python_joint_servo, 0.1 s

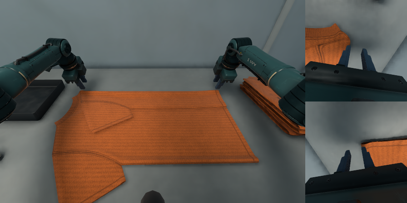R joints 82 21 -69 30 -112 73 -83, 714 -305 851, 33 1 -94, -94 0 -33, 30. L joints 83 25 -74 31 73 -71 -83, 709 328 850, 34 -1 -94, 94 1 34, 30. Torso joints 303. Base. Head 0 40. Camera 114 0 1241, 77 0 -64, 0 -100 0
right.servo_j([1.425, 0.367, -1.199, 0.517, -1.951, 1.269, -1.452])
right.gripper.move(0.030)
left.servo_j([1.440, 0.429, -1.284, 0.549, 1.283, -1.243, -1.455])
left.gripper.move(0.030)
torso.move(0.303)
base.move(0.000, 0.000, 0.000)
head.move(0.000, 0.699)

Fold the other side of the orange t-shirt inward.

right.servo_j([1.453, 0.357, -1.199, 0.498, -1.948, 1.288, -1.460])
left.servo_j([1.466, 0.419, -1.278, 0.531, 1.280, -1.267, -1.464])
